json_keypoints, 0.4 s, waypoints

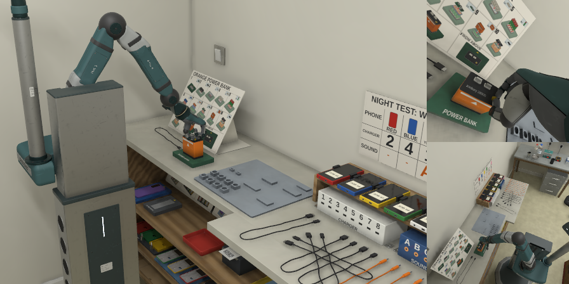R -2 -484 97, 0 0 -100, -16 -99 0, 0, tips 18 35 106, 19 55 108, 7 44 67. Base. Camera -1819 604 960, 78 -50 -38, -54 -84 0
{"arm": {"points": [-1.9, -483.8, 217.4, -0.2, -474.0, 97.4, -3.3, -493.7, 97.4], "thumb": [17.6, 35.1, 106.1], "index": [19.1, 54.6, 107.7], "middle": [6.6, 43.6, 66.6]}, "base": [0.0, 0.0, 0.000]}

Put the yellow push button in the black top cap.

{"arm": {"points": [-1.9, -483.8, 225.0, 0.0, -474.1, 105.0, -3.1, -493.8, 105.0], "thumb": [18.4, 38.0, 105.0], "index": [19.7, 50.9, 105.8], "middle": [6.6, 44.1, 65.5]}, "base": [0.3, 0.0, 0.000]}
